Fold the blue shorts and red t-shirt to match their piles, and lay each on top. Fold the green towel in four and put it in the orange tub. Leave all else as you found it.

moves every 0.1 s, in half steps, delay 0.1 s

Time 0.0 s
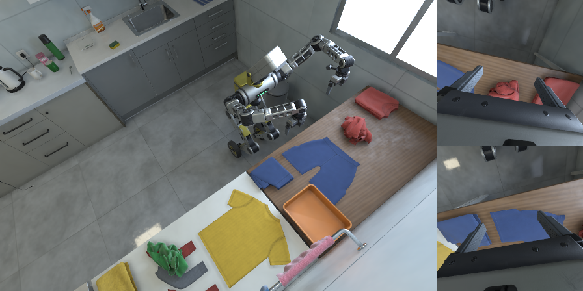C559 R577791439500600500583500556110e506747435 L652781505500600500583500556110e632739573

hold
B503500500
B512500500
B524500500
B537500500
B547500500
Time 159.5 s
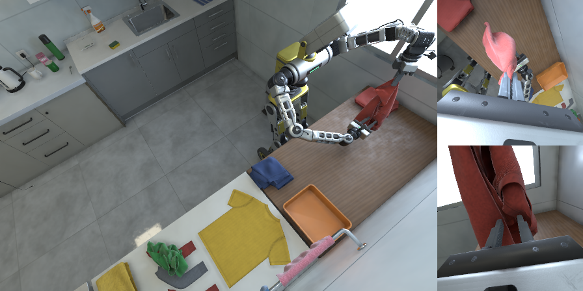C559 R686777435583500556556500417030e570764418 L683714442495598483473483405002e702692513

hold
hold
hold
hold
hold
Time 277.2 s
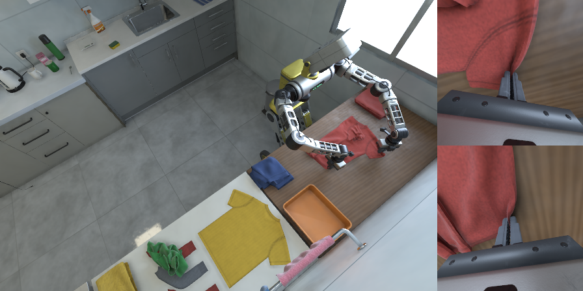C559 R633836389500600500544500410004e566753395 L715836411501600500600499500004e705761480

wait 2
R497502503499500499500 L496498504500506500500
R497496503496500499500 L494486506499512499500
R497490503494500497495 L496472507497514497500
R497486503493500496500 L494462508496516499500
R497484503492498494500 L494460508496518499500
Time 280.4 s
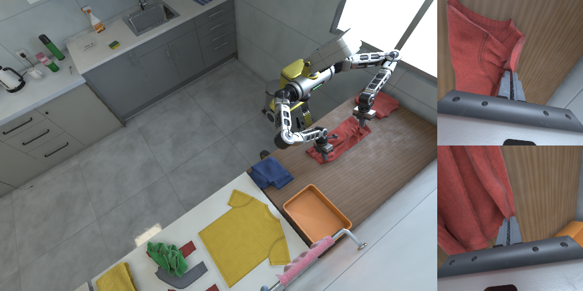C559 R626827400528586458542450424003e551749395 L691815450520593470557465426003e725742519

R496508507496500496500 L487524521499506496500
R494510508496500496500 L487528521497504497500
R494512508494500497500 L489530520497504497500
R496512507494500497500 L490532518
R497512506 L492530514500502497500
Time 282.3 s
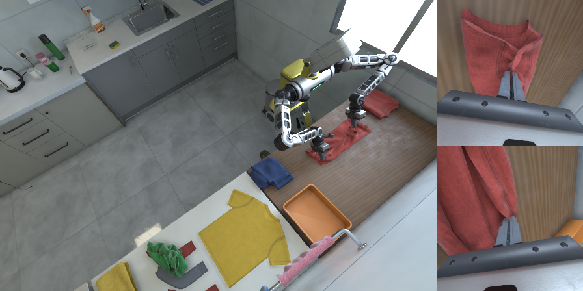C559 R624831402532582453540443428003e551754395 L686825458517592466541462417004e726749523

R504494493500502497500 L494494506504536501500
R504496493 L494494506504536501500
R503498494500502500500 L494496506501534501500
R501500496501502499500 L496500504500532500500
L494504506500530500500
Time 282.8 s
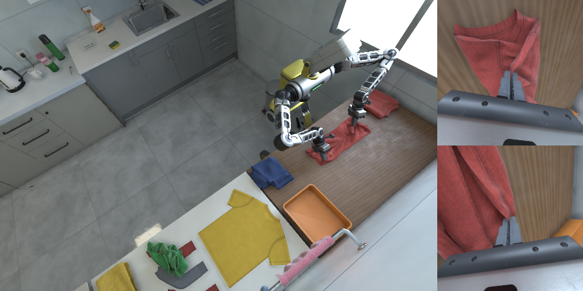C559 R625830400532582452538443427003e551754395 L684823460505594465512465407003e726745529

R501504499501502499500 L496506504500530500500e501514521
R501504499 L496510504500530500500
R501506499499502499500 L496514504500530500500
R501506499499502499500 L494512506500528500500
R501506499501502499500 L496512504500526500500
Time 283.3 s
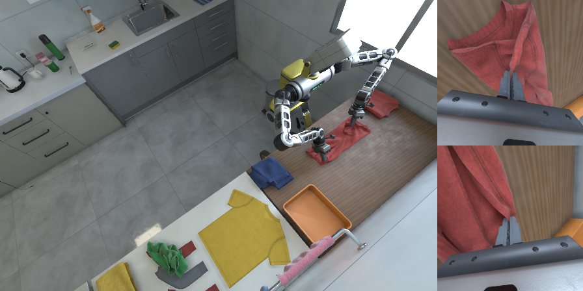C559 R626830400532582452536443426003e551754395 L683826461495594466485465407003e726747533

R501506499501502499500 L497512506500522500500e499508504
L497510503500518500500e500512506
R501504499 L499506501500514500500e500512506
L499504501500508500500
hold
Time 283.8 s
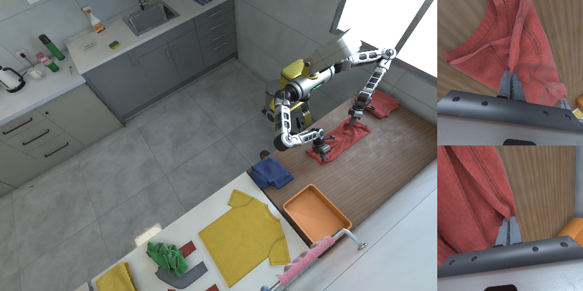C559 R626832399532582452534443425003e551755395 L682828462488594467468465412003e726749535

hold
hold
hold
R501498499501502501500 L506488494503494500500
R501498496504502501500 L510474487504488499500
R503498494506500503500 L513464482506484497500
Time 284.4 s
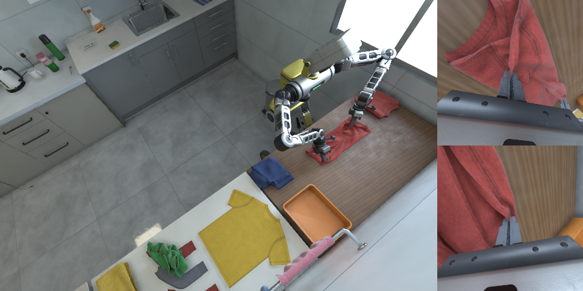C559 R626832399531582453534444425003e551755395 L683827461489594468469466411003e726749535

R501498496507500504500 L514460477508480497500
R503498494507500504500 L517462475508478497500
R504498493507500504500 L518464473507478499500
R504496493508500506500 L521468467508476500500
R504496493508500506500 L525472463510474499500
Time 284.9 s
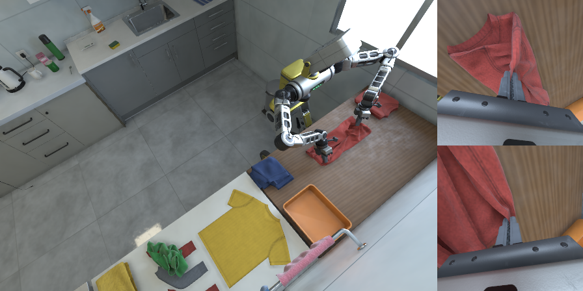C559 R627831398528587459536451421003e552753395 L687817455496596473487473405003e726744529

R503498492508500506500 L530474456510474499500
R503498492508500506500e508482500 L531476452508474500500
R506496492508502506500e511486500 L530482450508476500500
R504496493510502507500e508490500 L530488453508478500500e487488451
R504496493508500506500 L530496456508480500500
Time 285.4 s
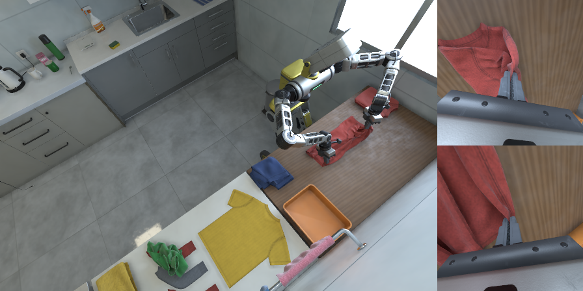C559 R628830396524591465538458418003e553749395 L694811444501598481508481402003e724740517

R504496493507500504500 L530502456508480500500
R504498496507500504500 L528512458507480501500
R504498496507500504500 L527514456507482501500
R501498496507500504500 L525514460507484501500
R501498496506500503500 L523514466507486501500
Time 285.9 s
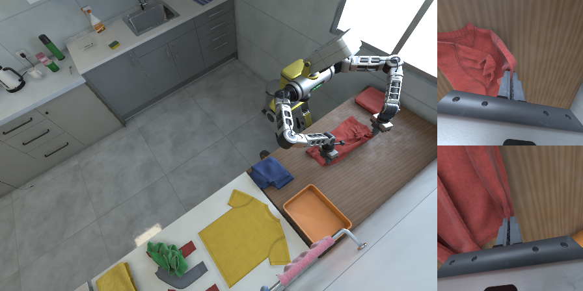C559 R629830394519594472540467415003e555748395 L703812430503599490527490404003e720740505

R501498496 L517514475504490501500
R501498499501500501500 L510512484503494500500
L503508497499500499500
R499500501499500499500 L496506510496504499500e504494510
R497500503494500497500 L487504521493508499500
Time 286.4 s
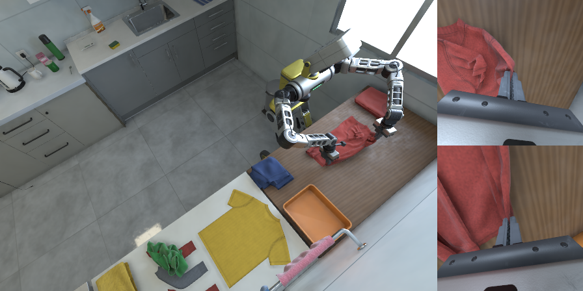C559 R630829393518595474541469414003e555747395 L705816426503600493532492406003e718743498

R496500504494500497500 L482502530492512497500
R497500506493500496500 L479502535489516497500
R497500506492502494500 L477504537489518497500
R494500506490500493500 L476504535490518499500
R494500506490500493500 L477504534490518499500
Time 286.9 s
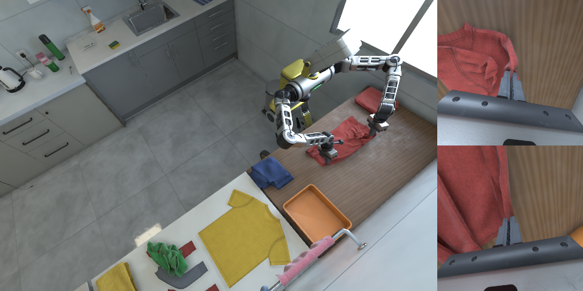C559 R629829395522592467539461416003e554748395 L700817435504599483519483403003e722742508

R496500507490500493500 L480504528492518500500
R496498507490500493500 L483506525493518499500
R496498507490500493500 L484508524493518499500
R496500507492500494500 L486508525493518501500e506502531
R497500506493500496500e500504500 L487510524493520501500
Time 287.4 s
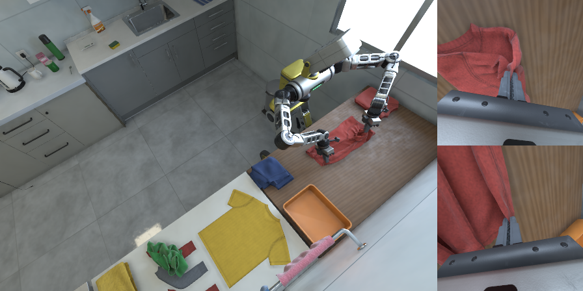C559 R627829396528587459536451421003e551750395 L695818442501597475503475403003e724743517

R497500506493500496500e503500500 L486510523493520501500
R497500506494500497500 L486512523494518500500
R497502503496500499500 L489512523494518500500
R497504503497500497500 L489512520496518501500
R497506503497500497500 L486514520499518501500
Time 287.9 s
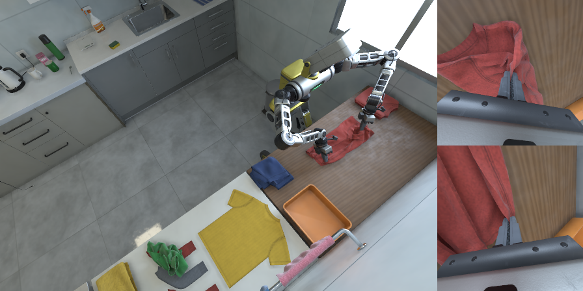C559 R627829398530584455535446423003e551751395 L692821448496595470486469406003e725745525

R497506503497502497500 L487518518497518500500
R499506504 L489520520497518500500
R499506504497500500500 L489518520499516501500
R497508503497500500500 L490516516499516501500
R497506503499500499500 L493514513499512501500
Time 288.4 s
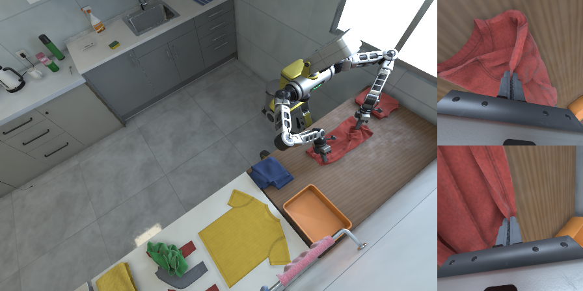C559 R626831399531583453534444424003e551753395 L688826454490594469471467410003e726747530

R499504501 L493512510499510501500
R500502500499500499500
hold
hold
L501500501
R500500500500500500510 L501500501499500499509
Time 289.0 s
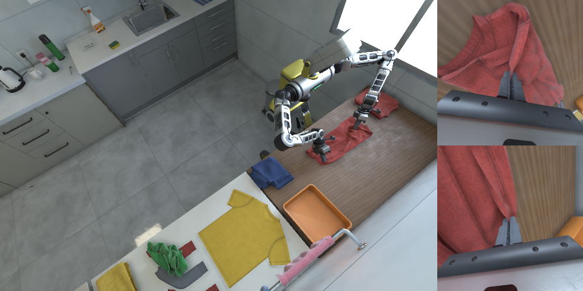C559 R626832399532582452533443425003e551754395 L687828455487594469466466412003e726749531

L500500500
hold
hold
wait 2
L500498500
L500492503
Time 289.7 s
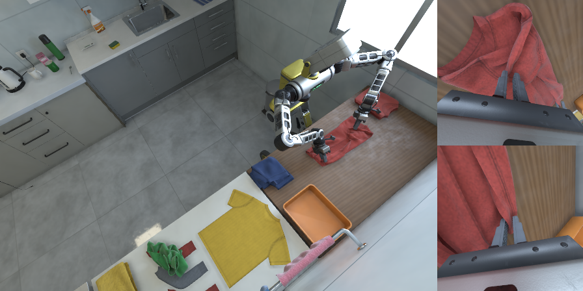C559 R626832399532582452533443425013e551754395 L687828455488594468466466412012e726749531

R499498501 L503484506
R497494506 L504474510
R493486510 L504468510
R490478516 L503470508
R487474518 L503478506
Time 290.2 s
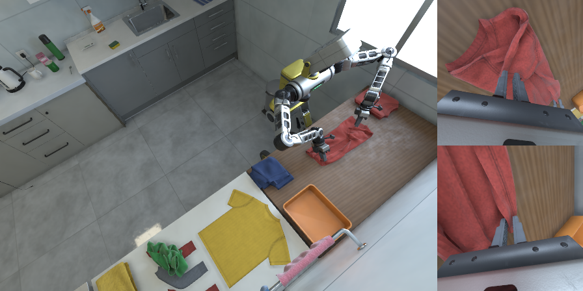C559 R625830400532582452533443425013e551753395 L688822457488594468466466412012e726747535

R487474518 L500488503
R492478514 L500494497503502500503
R497484506 L499498493504506499500
R500492500503504500500 L499500487503508497503
R501494499503508500500 L497500483504510496500
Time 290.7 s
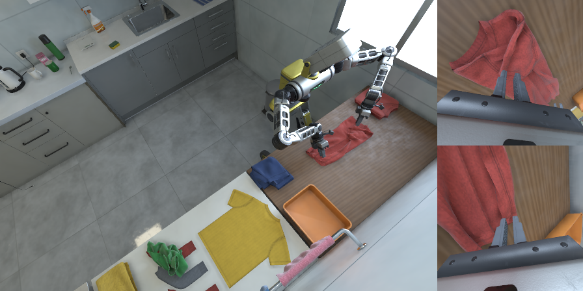C559 R623824404532582452533443424013e548751395 L688819457488595470463468413018e726746535

R501494499503510500503 L497500480504510496503e499486462
R503494497506512500500 L496500476506512494500
R504494499508514500500 L494500475507514496504
R506496497510518499500 L494500472508516494500
R504494496510522499505 L496498470507518493505
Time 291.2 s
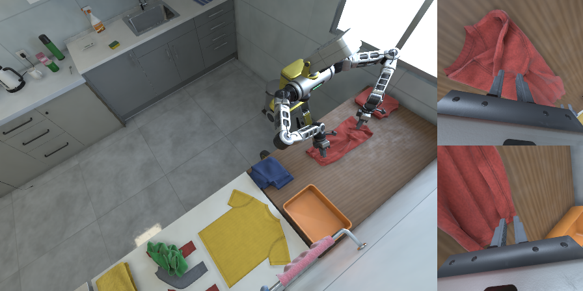C559 R623822403527585454524448418016e550750395 L687819451489597477452474416025e725743525

R504496496510524499500 L494498469507518493500
R507496496511524497503e517494500 L494500469508518494504
R507498496513526499500 L494502469508518494500
R507496496513528499503 L494500469507518493504
R507496496514530497500 L496498467507518493500
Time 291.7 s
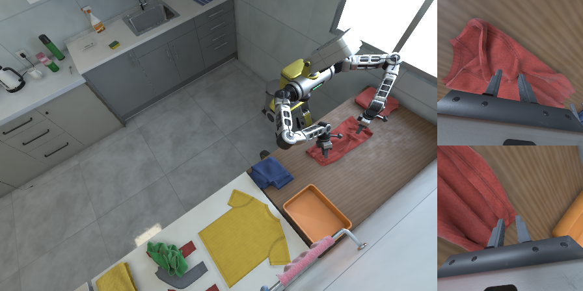C559 R625821402519588457505456410024e554749395 L686819443491598485438483423034e723741511

R507496496516530499503 L496498467507518493504
R507498496516530499500 L494500469507518493500
R508498497516530499504 L496500470508518494503
R510498496516532499500 L496500473508516494500
R510498496514532497503 L497500475506514494503
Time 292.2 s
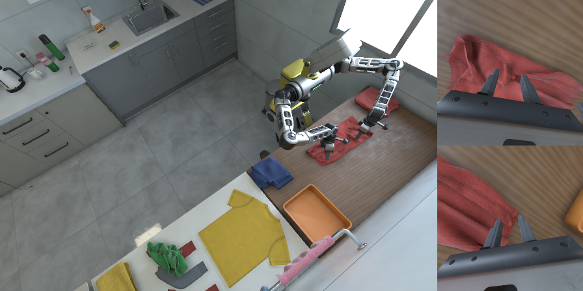C559 R627820401508594468475470408034e557750394 L684819434496600495424493435045e718741499

R508498497514532497500 L497500477506512494500
R508498497516532499503 L496500482504512496500
R510498496516532499500 L496500484503510497500
R510498496514530497503 L499500487503506497500
R508498497513528499500e508498500 Le494502492
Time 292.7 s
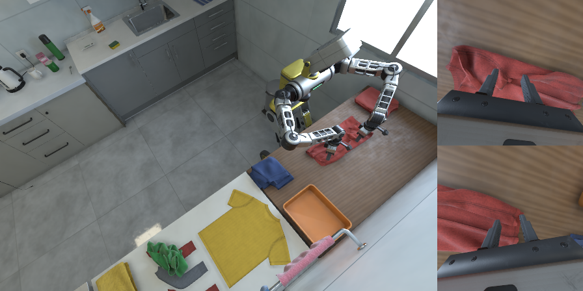C559 R630820400502598480448484416043e559752394 L683819429500600499417499444048e714741491

R508498497513528499500 Le496494496
R510498499513528499500
R508498497513526499504
R508498497511522497500 L500500500
R507498499510520499500
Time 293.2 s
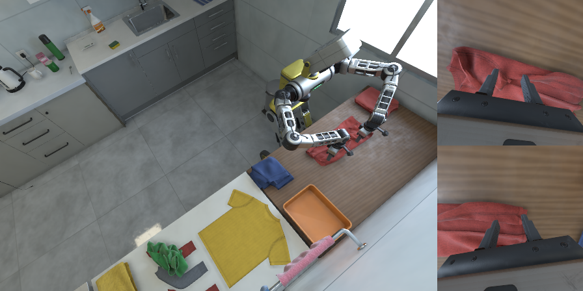C559 R632819399500600492428494431047e561752394 L683819428500600500417500444048e713741490

R507498499508520500500
R506500500508516500503
R504500499507512499500
R503498497504510499500
R501498499501506499500
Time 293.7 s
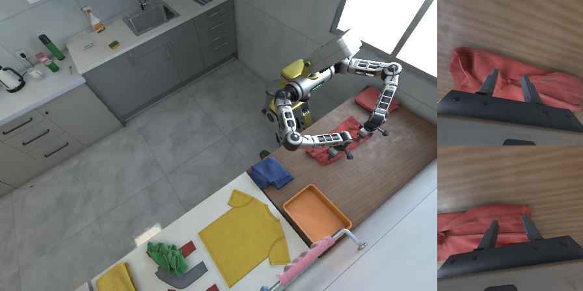C559 R633819399500600499419499442050e562754394 L683819428500600500417500444048e713741490

hold
hold
hold
R497530500 L497530494
R494560500501502501500 L494562489
R492576500 L493574487
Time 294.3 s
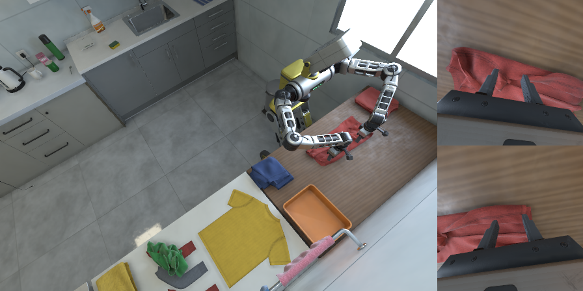C559 R634819399500600500417500444050e562755395 L683819428500600500417500444048e712742489

R494568500 L494566489500502500500e487536479
R496546501 L497544494e489520483
R499520499 L500522497
hold
R497502500 L500502500
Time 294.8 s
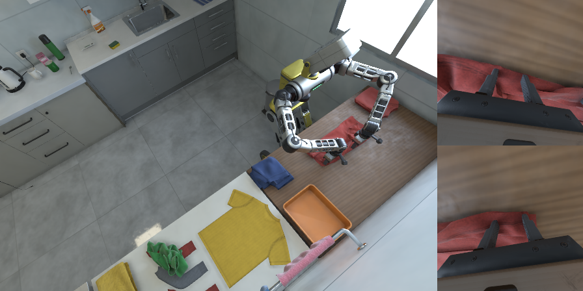C559 R632835399500600500417500444050e563761395 L682835425500600500417500445048e710749484

R497484500 L500480500
R499462499 L500460500
R500446500 L500448500
R506448503 L506448503
R531466514e528480500 L530466518
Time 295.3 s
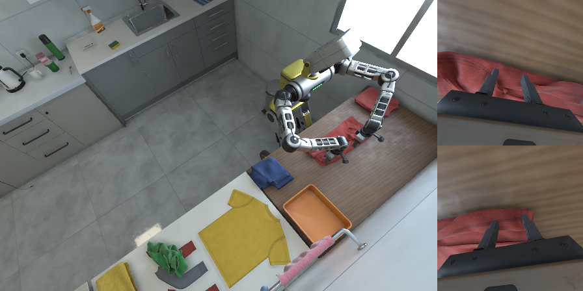C559 R632828399500600500417500444050e561758395 L682828425500600500417500445048e711746486

R559486528e561490504 L557486537e531488548
R574496537 L571496548e534490557
R574496537 L572496547e533494561
R572496535 L569498547e528498559
R569500532 L565500542e523498554
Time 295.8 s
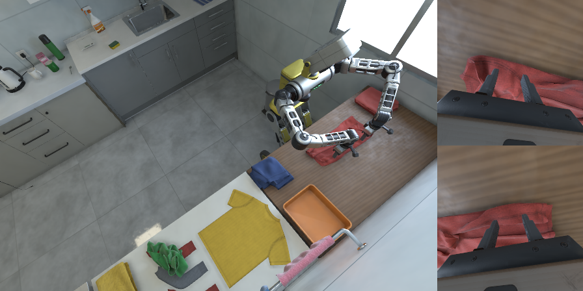C559 R646823406499600500417500444050e576756396 L696823434500600500417500445048e718743498

R544522521 L541520527
R513544507 L514542508
R499554499 L500552500
R500552500 L500550500
R500536500 L501536501
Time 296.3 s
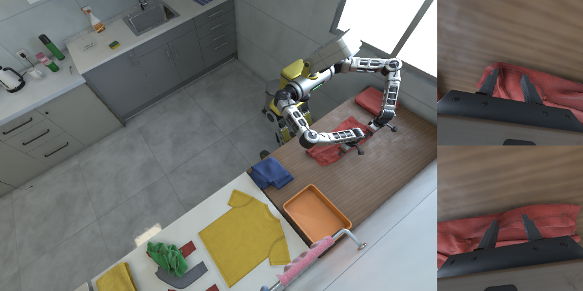C559 R656830411499600501417500445050e586761400 L705830440500600500417500445048e721746505

R500518500 L500518500
hold
R499502499 L500498500
R499484499 L500480500
R499462499 L499460499
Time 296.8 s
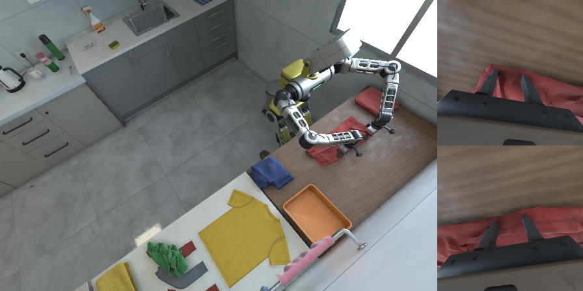C559 R656835411500600500417500444050e586763400 L705835440500600500417500445048e721749504

R500446500 L499448499e500470506
R497448506 L496450501
R486466528 L477468509
R475486554 L458488517
R468494566 L448496518
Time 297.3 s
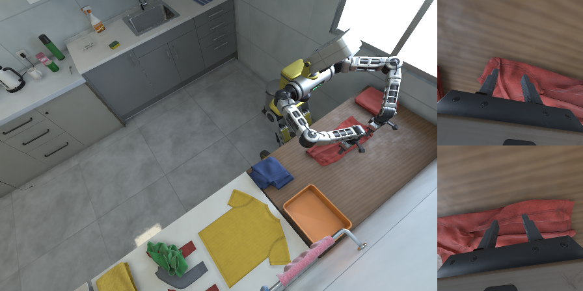C559 R655824413500600500417500444050e585757399 L703824441500600500417500445048e721743506

R468496569 L445496518
R469498568 L445496518
R470502564 L448500518
R482520541 L469518511e494502486
R494542514 L490538504e497510489
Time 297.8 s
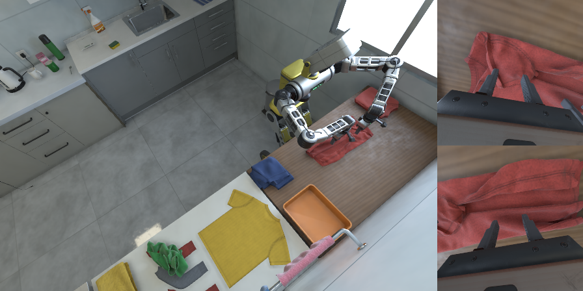C559 R647823430500600500417500444050e583757398 L690823446500600500417500445048e721742505

R500554500 L500548500
R500552500 L500548500
R500534500 L500532500
R500518500 L501516501
L500506500
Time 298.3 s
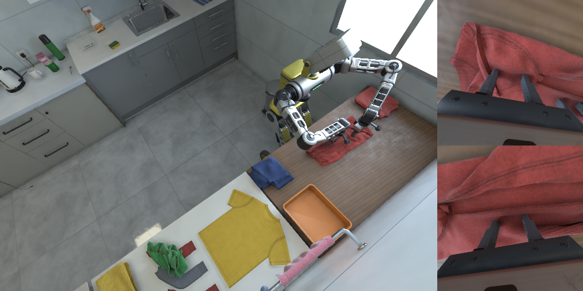C559 R645835433499600500417500445050e584763399 L687833447500600500417500445048e720746502

R500500500 L500500500
R500480500e500482497 L500482500
R500458500 L500462500
R500446500 L500452500
R500450500 L500456500
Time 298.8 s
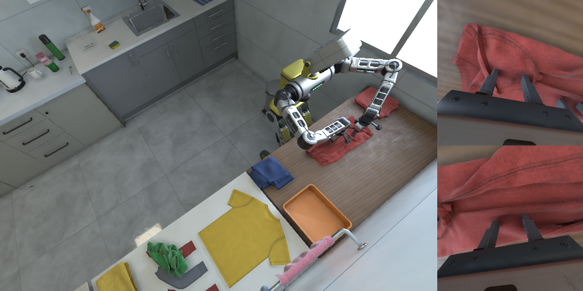C559 R645831433500600500417500444050e584761399 L687830447500600500417500445048e720744503

R500470500 L500474500
L500490500
hold
hold
R489500506 L500500528
